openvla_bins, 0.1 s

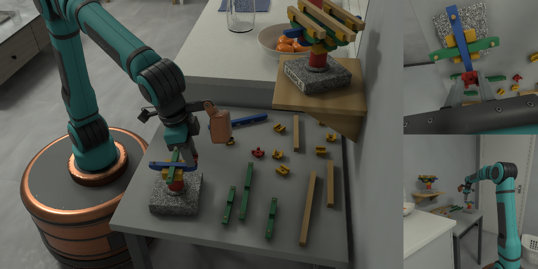R -26 56 961, 27 75 60, 12 -64 76, 27. Base. Camera 805, -7 -77 -64

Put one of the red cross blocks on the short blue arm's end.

128 129 129 128 128 128 0 128 128 128
